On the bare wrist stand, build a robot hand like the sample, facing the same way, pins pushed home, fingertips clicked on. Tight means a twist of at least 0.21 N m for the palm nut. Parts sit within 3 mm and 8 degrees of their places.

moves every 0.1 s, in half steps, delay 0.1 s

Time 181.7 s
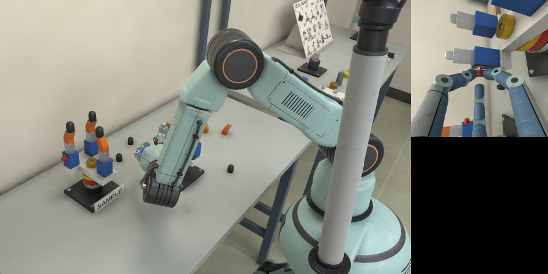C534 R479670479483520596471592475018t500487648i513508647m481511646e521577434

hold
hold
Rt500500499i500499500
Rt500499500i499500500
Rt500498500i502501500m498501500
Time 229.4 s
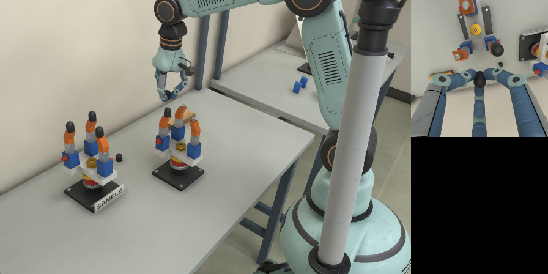C534 R487637496499600501402499481014t500486646i513508646m487507646e562545461

R569484446499504498500
R559498453
R538522469
R517538485m521490487
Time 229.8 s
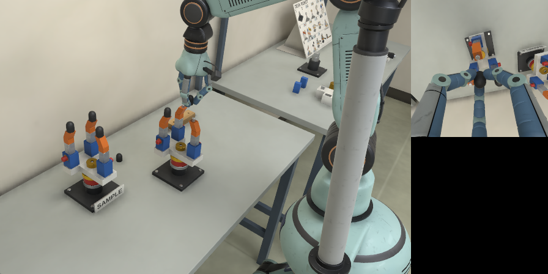C534 R503633484499600501401500484014t500486646i513508646m487507646e578538453

R504538495
R502530499
R500516500
hold
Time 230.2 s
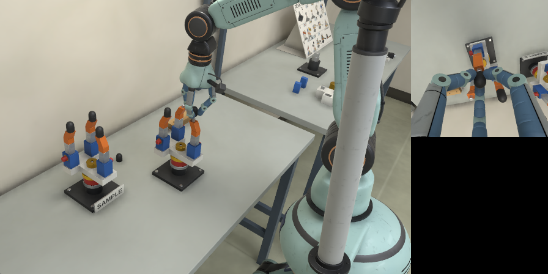C534 R505641482500600501401500484014t500486646i513508646m487508646e577538454

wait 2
R501502502
R502504504
R501506502498500501500
R500508500
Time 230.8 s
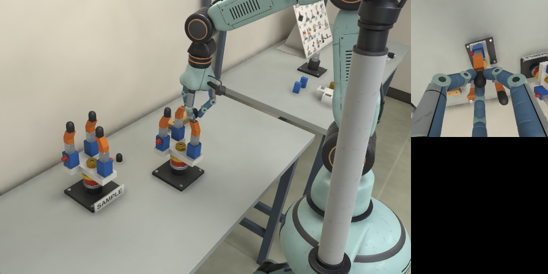C534 R505642483500600501401500484014t500486646i513508646m487508646e577538454

R500508500
R500508500
R500510500
R500512500
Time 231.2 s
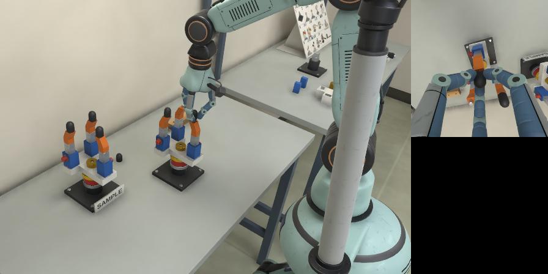C534 R505643483500600500401500484014t500486646i513508646m487508646e576538454

R500514500
R500514500
R500516500
R500518500
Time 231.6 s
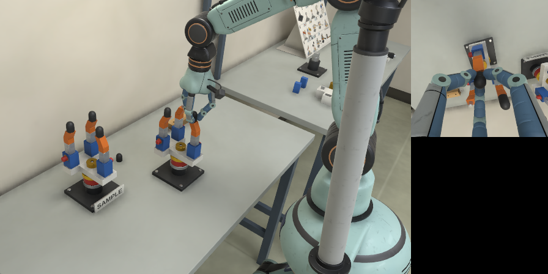C534 R505644483499600500401499484014t500486646i513508646m487508646e575539454

R500516500
Rt500515492m520488487
hold
hold
R500510500t500508497i490494495m511494495
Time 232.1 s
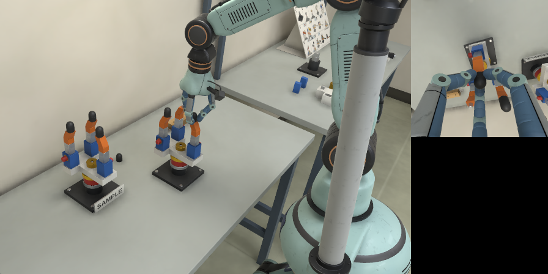C534 R505645483499600500401499484014t500486646i513508646m487508646e575539455

R500506500t500501500i499500500m501500500
R500504500t500498500i502501500m498501500
R500498500t500496500i503502500m497502500
R500484500t500488500i509505500m491505500
R500468500t500485500i512506500m488506500
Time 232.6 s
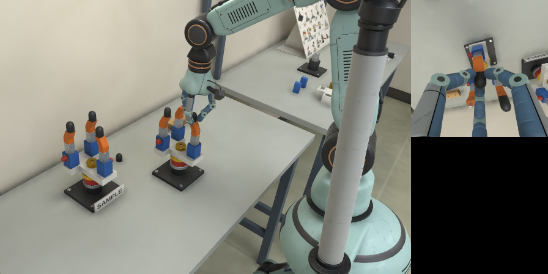C534 R505645483500600500401500484018t500485646i515509646m485509646e575539455

R492446502t500490500i508504500m491505500
R479436507m496502500
R442458519500498500500
R407492530499496498500
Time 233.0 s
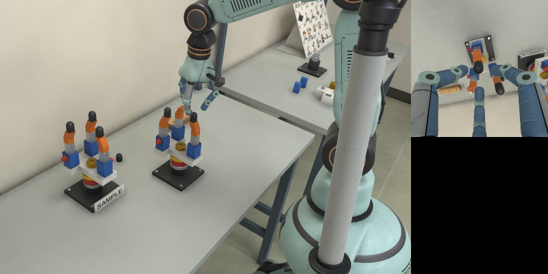C534 R503634483499600500401499484042t500471646i525514646m475515646e578538453

R388518536499494498500i500500501
R382532538500494500500
R386540537501494502500
R387546534501494502500
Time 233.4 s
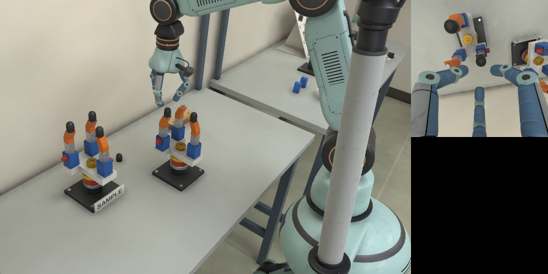C534 R480636490501600499402501480042t500471646i525514647m475514646e557547461

R388554531501494502500
R394566526501494502500
R415588519502494504500
R439606513502494504500
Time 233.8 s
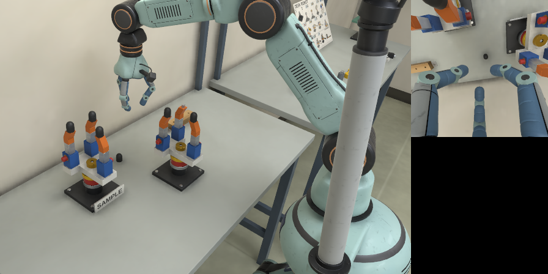C534 R457647497502600499403501475042t500471646i525514647m475514646e536565468

R468612508499494503500
R486612503499496503500
R496604502501498502500
R500588500
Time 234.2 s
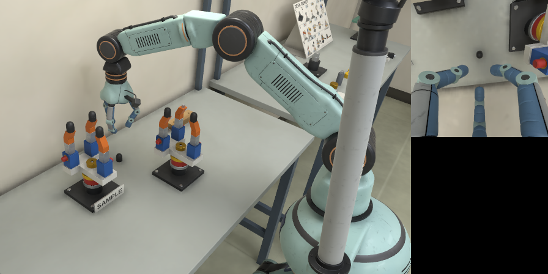C534 R448671498501600499404501472042t500471646i525514647m475514646e525580472

R500572500
R500560500501500502500
R500544500
R500530500
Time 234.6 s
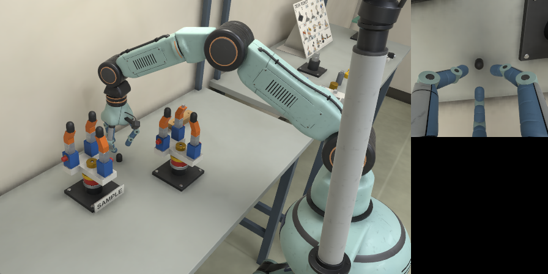C534 R448687498501600500404500471042t500471646i525514647m475514646e521586473

R502516499
hold
R500500500
hold
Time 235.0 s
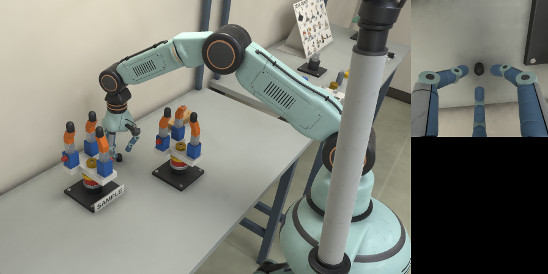C534 R448691498500600500404500471042t500471646i525514647m475514646e521588473

R500502500t500504501i495497500m504498501
R500516500
R500532500t500504500m504498500
R500536500t500503499i496498499m504498499
R500530500t500508497i490494496m510494496
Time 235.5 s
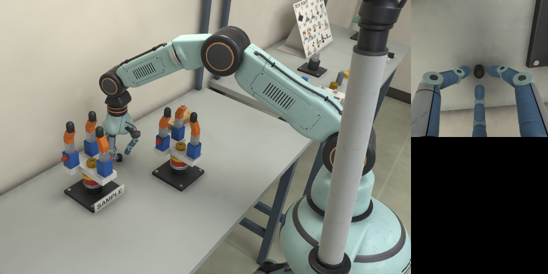C534 R448695498500600500404500471034t500475647i521512647m479513647e520590473

R501516502t500502500i500500499m501499500
Rt500500501i502501501
Ri505503502
hold
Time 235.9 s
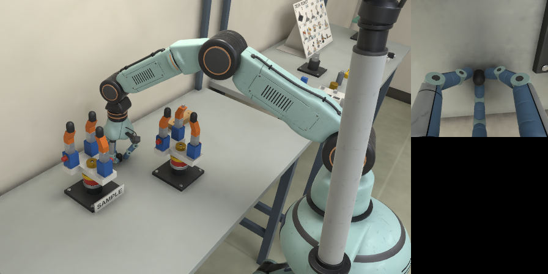C534 R448699498500600500404500471025t500478646i517510645m483510646e519592474

Rt500505500i496498500m504498500
hold
Rt500505500
Rt500505500i496498500m504497500
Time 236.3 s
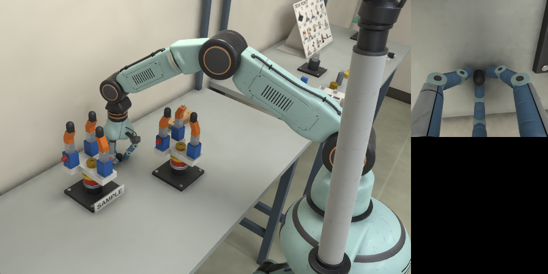C534 R448699498500600500404500471023t500481647i517510647m483510647e519592474

Rt500505500i496498500m504498500
Rt500501500i496498500m502499500
Rt500506497i492495496m508496496
Rt500512493i485491490m515491490
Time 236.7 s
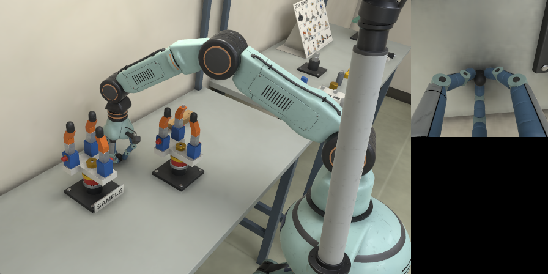C534 R448699498500600500404500471018t500484647i515509647m485509647e519592474

Rt500518490i479488485m522487485
Ri480488486m520488486
Rt500516491m520489487
hold
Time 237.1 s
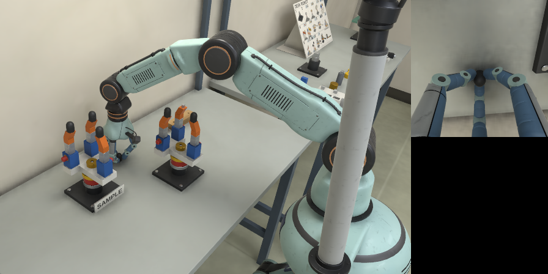C534 R448699498500600500404500471014t500485646i513508646m487507646e519592474

Ri480489487
R499498498
R499482498
R500462500
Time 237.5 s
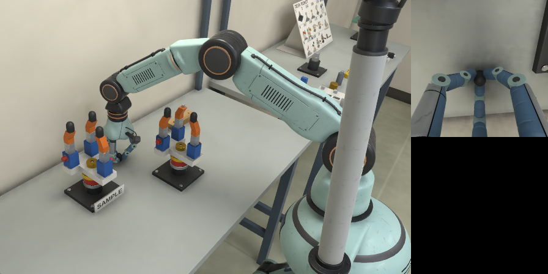C534 R448699498500600500404500471014t500486646i514508646m487508646e519592474

R500442500
R502426499
R504406500
R514394502500502500500
